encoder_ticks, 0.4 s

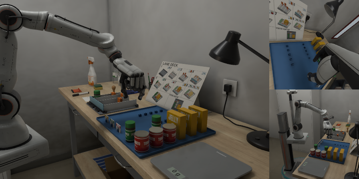R joints 21 4 107 -50 57 50, 560 -276 146, -1 1 -100, 38 -92 -1, 33, tips 21 29 176, 22 105 178, 9 62 105, -14 57 94, -30 55 85. Torso joints 475. Base. Camera -159 -1023 423, 68 69 -23, 71 -70 -2
2284,2093,3260,1475,2696,2620,33,21,29,176,22,105,178,9,62,105,-14,57,94,-30,55,85,475,0,0,2048

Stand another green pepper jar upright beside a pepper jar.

2401,2155,3198,1506,2649,2565,34,21,29,176,22,104,178,9,62,105,-14,57,93,-30,55,85,475,0,0,2048
